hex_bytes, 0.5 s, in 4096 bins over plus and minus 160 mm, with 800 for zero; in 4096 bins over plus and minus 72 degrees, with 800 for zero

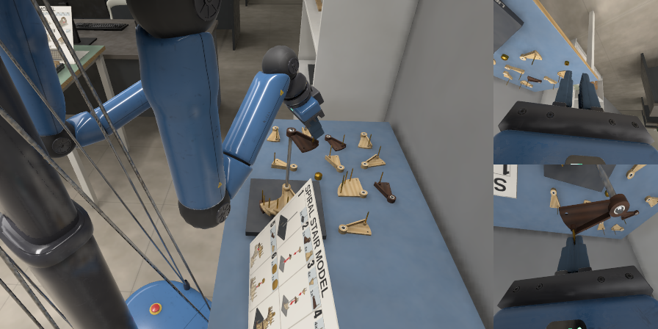R 168 474 703, 46 87 19, -37 0 93, 3. L -158 610 966, 38 85 36, -69 0 72, 16. Base. Camera 1544, -1 64 77, 100 2 0

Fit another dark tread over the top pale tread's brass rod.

ABA7FECA2800800800FFF800800800800800800D4B800800800
